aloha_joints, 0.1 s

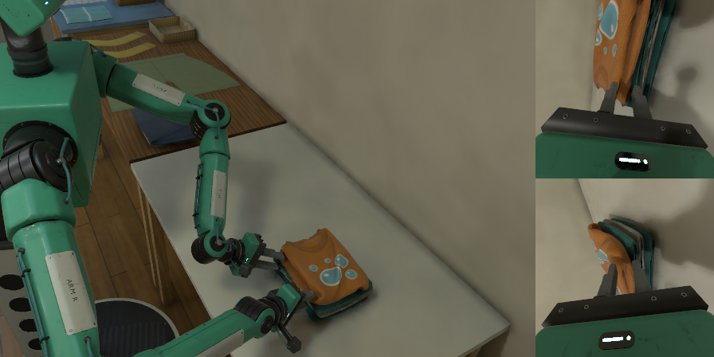R joints 28 61 -57 101 -134 11 -69, 624 -302 92, 73 48 -49, -47 -17 -87, 26. L joints 70 -12 -118 79 16 -91 37, 577 -164 93, 87 10 -49, -47 -18 -87, 25. Torso joints 741. Base. Camera 357 -998 1045, 17 77 -61, 98 -18 4
[1.222, -0.214, -2.052, 1.379, 0.285, -1.587, 0.645, 0.23, 0.491, 1.064, -1.003, 1.755, -2.345, 0.199, -1.212, 0.24, 0.741, 0.000, 0.000, 0.000]

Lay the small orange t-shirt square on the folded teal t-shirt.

[1.226, -0.207, -2.034, 1.402, 0.306, -1.593, 0.635, 0.23, 0.515, 1.087, -1.026, 1.775, -2.313, 0.222, -1.210, 0.24, 0.741, 0.000, 0.000, 0.000]
